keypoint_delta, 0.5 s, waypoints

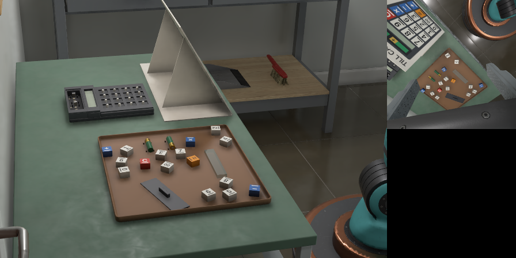R 130 381 1533, 0 100 0, 95 0 -31, 110. Base. Camera 791, 1 46 89, 100 -2 0

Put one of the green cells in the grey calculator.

R496501499501501501501501501 B585500500
